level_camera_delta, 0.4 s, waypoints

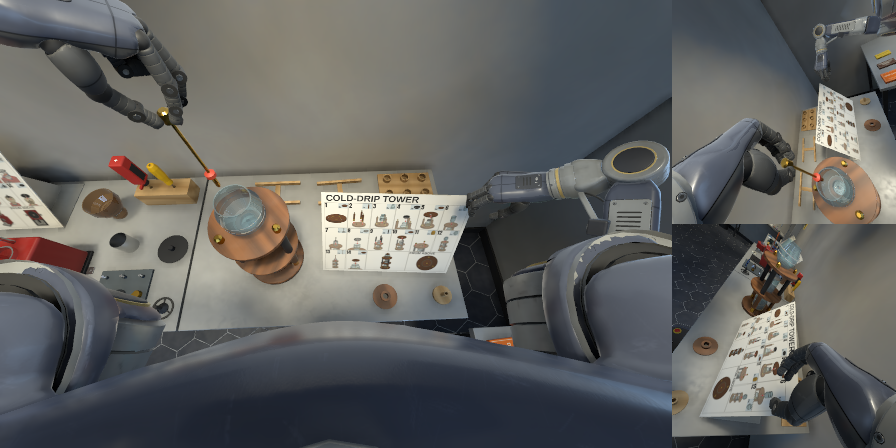R 352 515 260, -5 100 2, -95 -5 30, 33, tips 15 23 124, 24 70 125, 7 70 125, -10 40 66, -22 39 59. L -207 212 241, 5 100 3, -84 6 -53, 7, tips 15 -34 124, 24 -55 125, 6 -57 125, -10 -42 58, -22 -41 53. Base. Head -3 66. Camera 828, 0 91 41, 100 0 0

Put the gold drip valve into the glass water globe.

R500500500500500500501t500500500l500500500 L498621500500499500493t500494498i499503499m500503499r500501501l500500500 B500500500
